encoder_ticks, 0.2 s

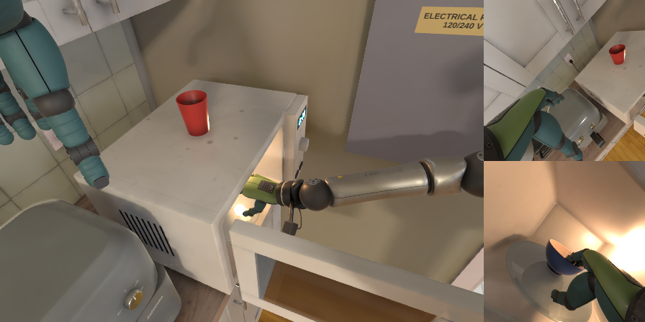R joints 78 -8 -97 54 15 -22 75, 678 272 36, 42 38 -82, 61 55 57, 71, tips 20 19 125, 21 105 125, 4 106 125, -13 107 122, -28 104 102. L joints 0 128 34 77 107 -92 29, 433 493 502, 0 0 -100, -91 -42 0, 96, tips 15 12 123, 21 -106 124, 4 -106 125, -13 -107 122, -28 -104 102. Camera 200 422 630, 71 -26 -65, -41 -91 -8
2935,1951,941,2666,2216,1795,2896,71,20,19,125,21,105,125,4,106,125,-13,107,122,-28,104,102,2047,3501,2430,2923,3260,996,2373,96,15,12,123,21,-106,124,4,-106,125,-13,-107,122,-28,-104,102

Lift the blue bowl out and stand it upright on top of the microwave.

2920,1946,963,2654,2176,1801,2904,69,20,18,125,21,100,126,4,106,125,-13,107,122,-28,104,102,2047,3501,2429,2923,3260,996,2373,96,15,12,123,21,-106,124,4,-106,125,-13,-107,122,-28,-104,102
